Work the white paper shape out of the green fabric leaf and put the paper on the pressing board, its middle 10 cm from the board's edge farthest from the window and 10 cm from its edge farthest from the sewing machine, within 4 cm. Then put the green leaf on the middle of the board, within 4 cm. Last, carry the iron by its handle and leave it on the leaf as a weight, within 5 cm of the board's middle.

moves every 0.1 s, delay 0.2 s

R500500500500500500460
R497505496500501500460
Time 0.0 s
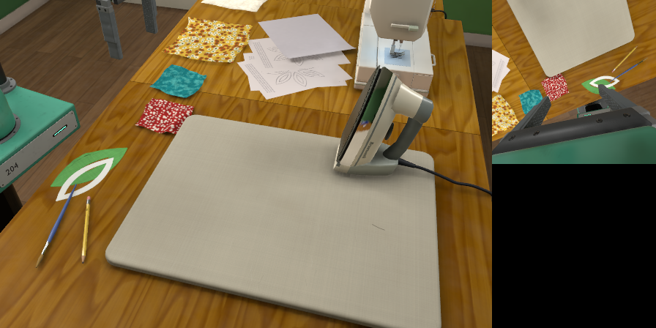C542 R444615468500600500457500410110e352559478

R492513490500502500460
R485522482500504500500
R480529476500505500500
R477534471500507500460
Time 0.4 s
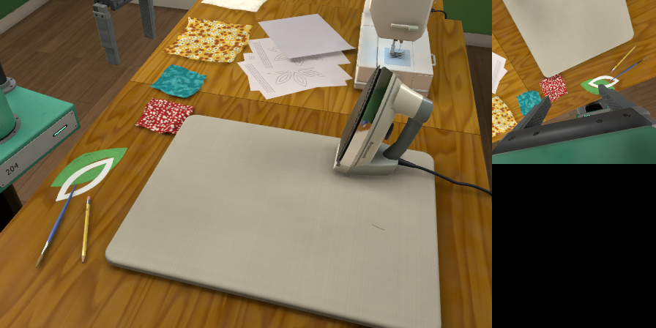C542 R441620464500600500454500411103e349559478

R475538469500507500460
R474539468500507500460
R474539469499507500460
R474539468499507500462
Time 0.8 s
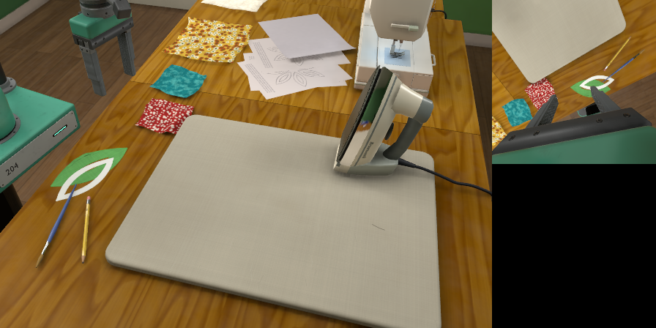C542 R431635452500600501446501416067e342559478

R474540468499507500500
R475541469500507500500
R477543472499507500500
R482544478499505501500
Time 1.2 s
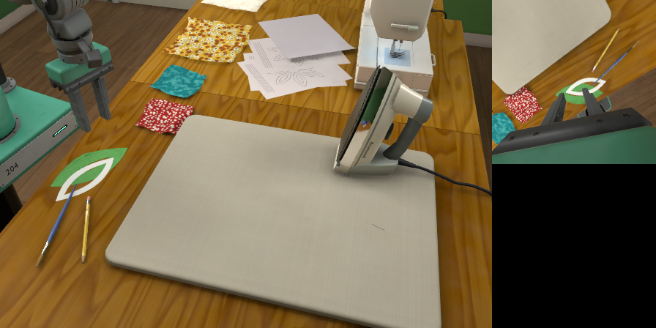C542 R422649441500600501439501421035e340559479

R488547485499504500500
R494543493
R498535498
R500524500
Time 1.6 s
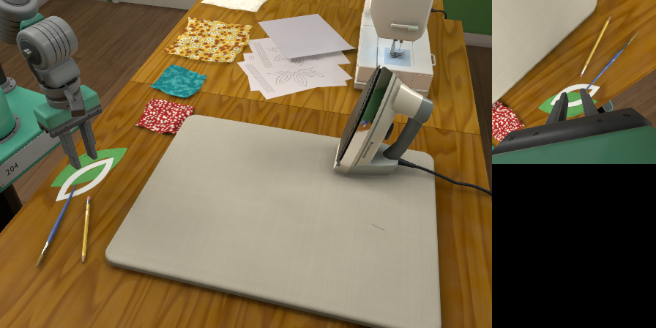C542 R415669433500600501434501425029e344560476

R501514500
R501506499
R500502500
hold
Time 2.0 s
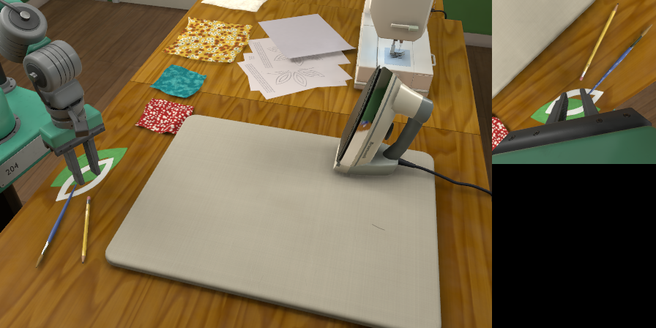C542 R415676433500600500434500425029e346561475

hold
hold
R500501500
R500503500
R500505500
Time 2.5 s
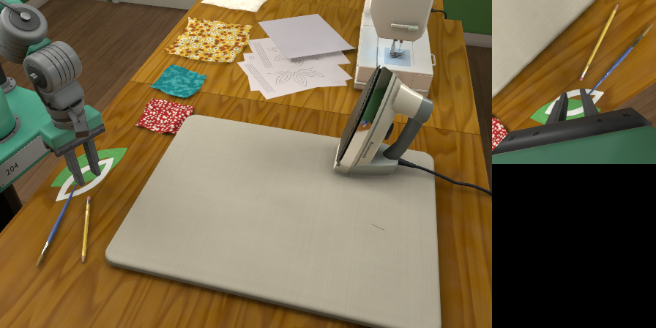C542 R415677433500600500434500425029e347561475

R500505499
R500505499500500501500
R500505500
R500505500
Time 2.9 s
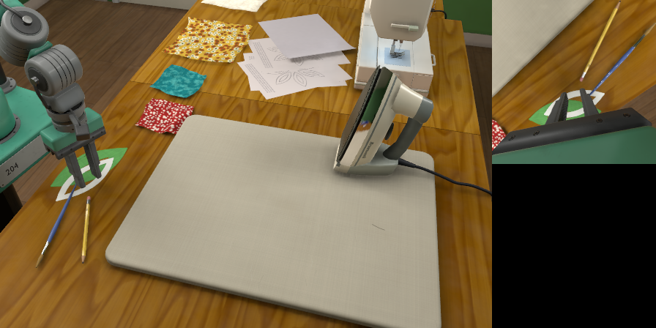C542 R415679433500600500434500425029e348561474

R500505500
R500505500
R500505500
R500504499
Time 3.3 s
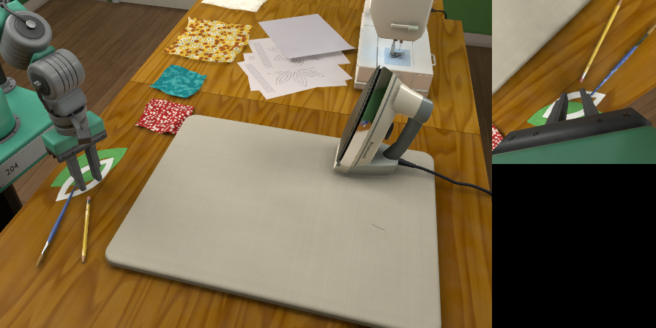C542 R415680433499600500434500425029e349561473

R500504499
R500504500
R500505500
R500505500
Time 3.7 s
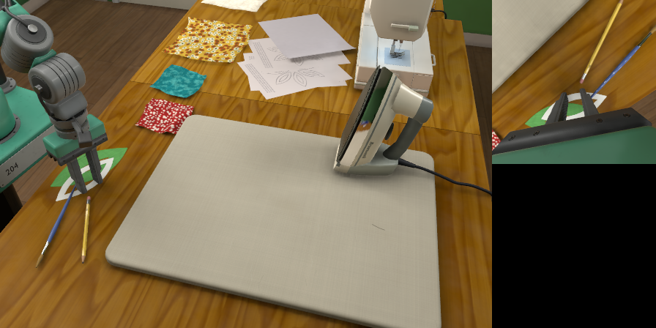C542 R415682433499600500434500425029e350561472

R500504500
R500504500
R500500500
hold
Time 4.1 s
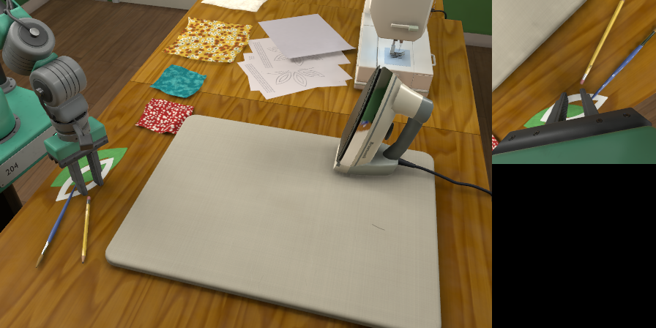C542 R415684433500600500434500425029e351562472

R500500500
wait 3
R500501500
R500502500500500499496
hold
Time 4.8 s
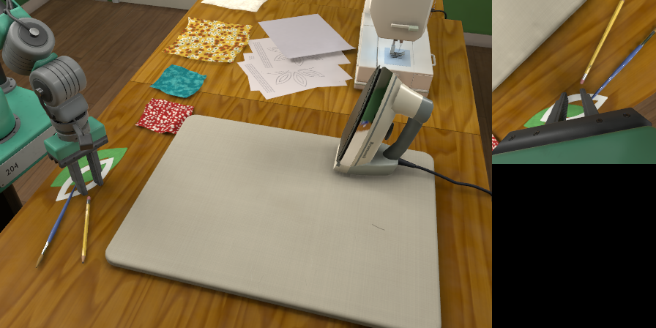C542 R415684433500600500434500425029e351562472

hold
hold
hold
R500502501500500500496
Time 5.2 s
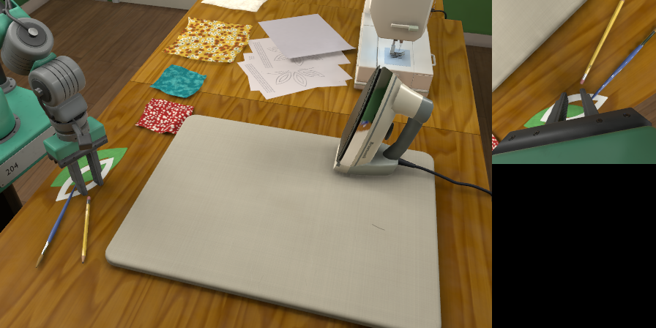C542 R415684433500600500434500425028e350562472

hold
R499502500500500500496
hold
R499502500500500500496
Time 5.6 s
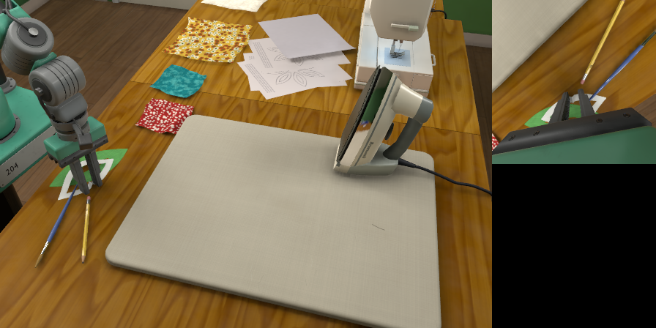C542 R415684433500600500434500425018e350562472

hold
R499502501500500501496
hold
R500502500500500500497
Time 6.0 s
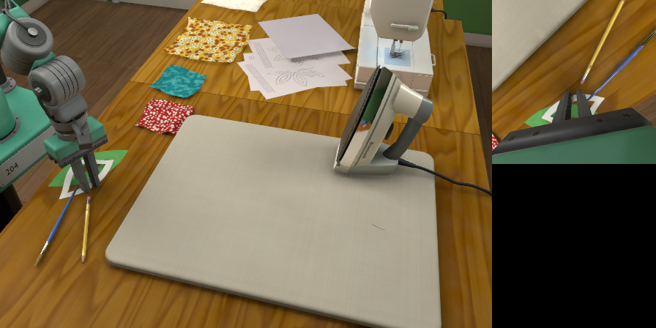C542 R415684433500600500434500425010e350562472

hold
R499502500500500500497
hold
hold
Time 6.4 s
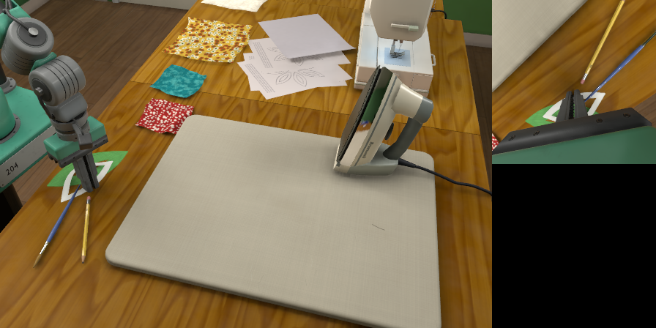C542 R415684433500600500434500425001e350562472

hold
R500499501
R501497503500500500505
R503495508
R505495514
R507495519
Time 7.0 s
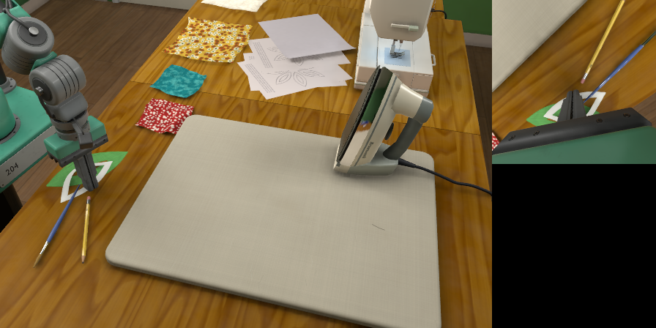C542 R415683433500600500434500425001e350562473

R508495521
R508491521
R509487520
R509481517
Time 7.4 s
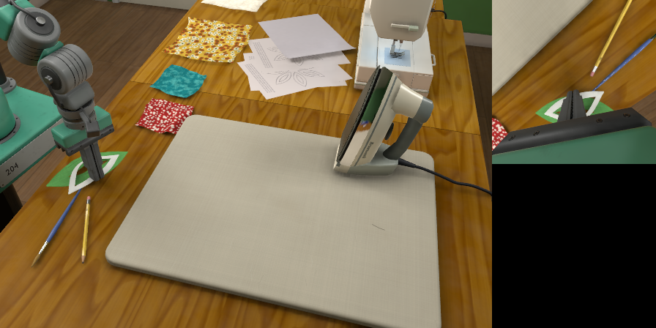C542 R418681440500600499434500425001e348561475

R509476513
R508475507
R507477503
R505485501
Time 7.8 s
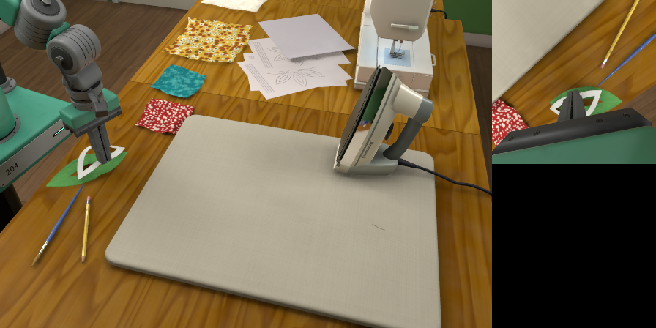C542 R422673447501600499434500425001e345560477

R501494500
hold
hold
R500500500
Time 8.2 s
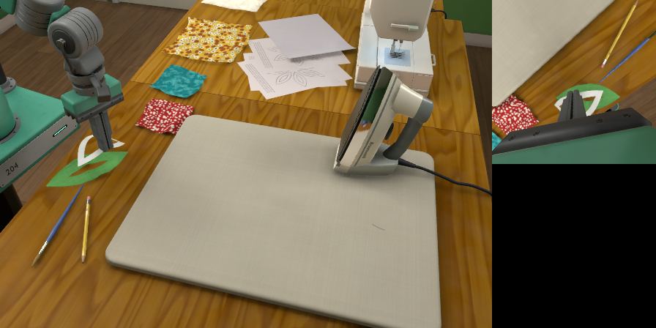C542 R423668448500600500434500425001e344560477

R502499498
R508497491
R515494483
R522491475
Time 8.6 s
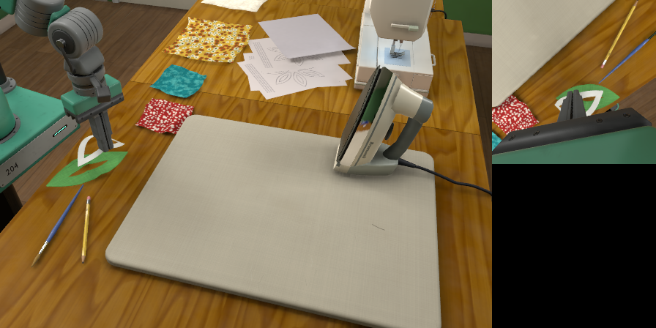C542 R424667446500600500434500425001e345560477

R526489469
R530490464
R534492461
R535496460
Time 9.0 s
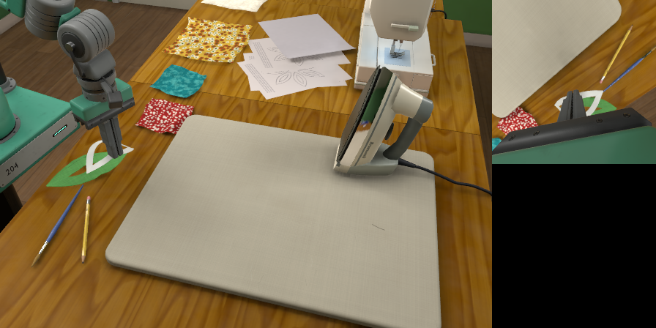C542 R434663435500600500434500425001e355562471

R535500460
R535502459
R535503460
R536503460
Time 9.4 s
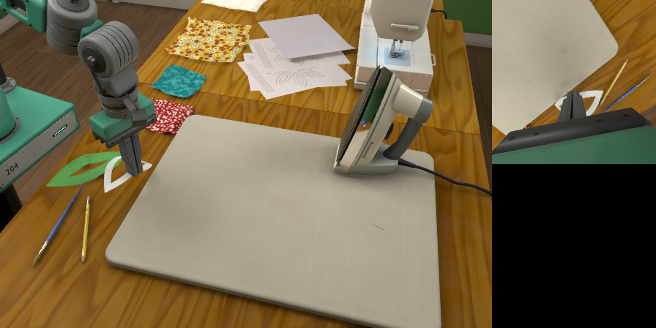C542 R448662418500600501434500425001e370568462

R536503460
R535504459
R533507461
R527517469
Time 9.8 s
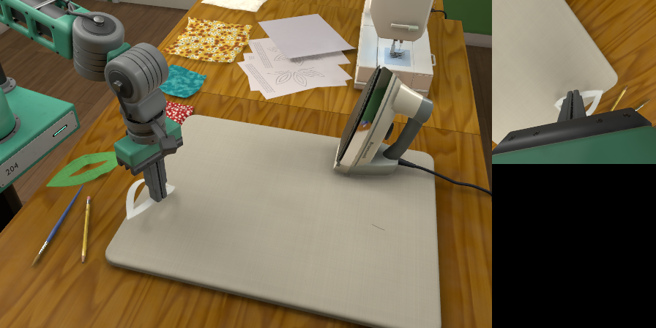C542 R462664402500600501434500425001e384580451

R520526479
R511529489
R504526496499500499536
R500519500
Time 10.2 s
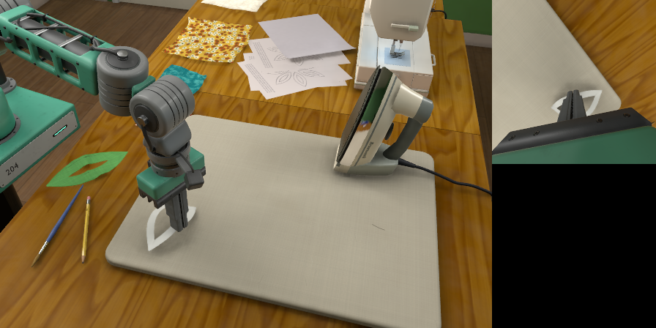C542 R470671393500600500434500425001e392591444

R500511501
R500505500
hold
R500500500
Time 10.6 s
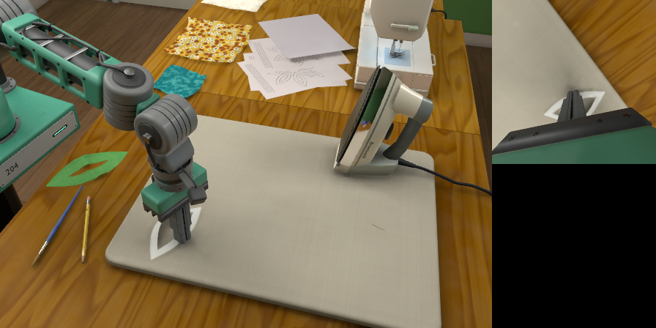C542 R470678392500600500434500425007e394594443

hold
hold
hold
hold
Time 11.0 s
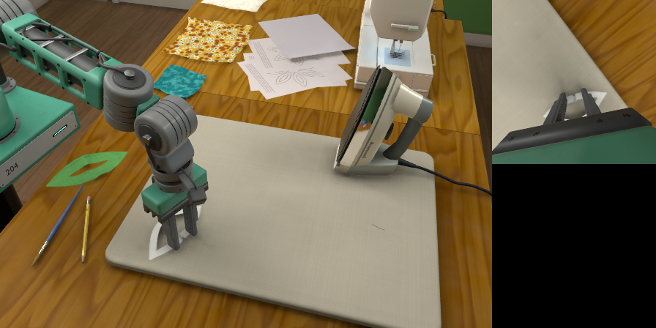C542 R470678392500600500434500425037e394594443

R500491500
R500481500
R500467500500501500500
R498462503500501501496
R490466514500502500500
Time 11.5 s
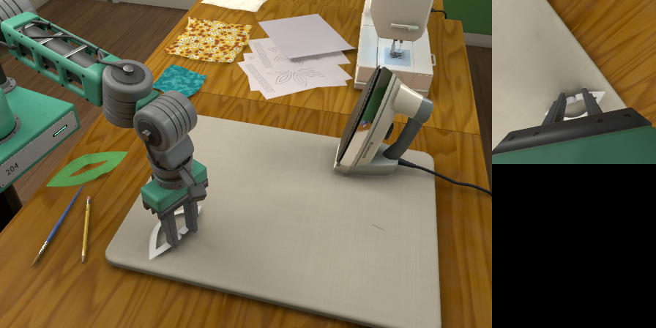C542 R470674392501600499434500425037e393593443

R479478529500503500500
R471490539500504500500
R469498543501504501496
R468504544501504501500
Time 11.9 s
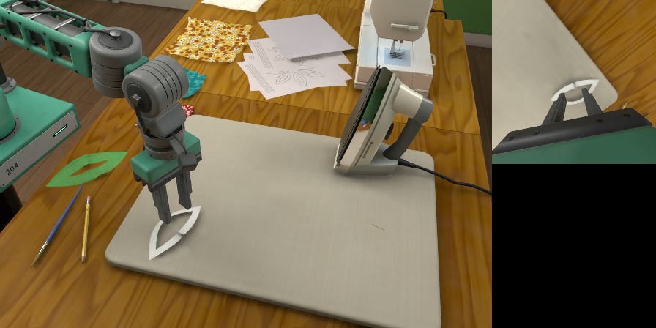C542 R467662398501600499432500427034e388584448

R468504545501505501496
R467503545501505501500
R467503545501504501500
R468504544501504501500
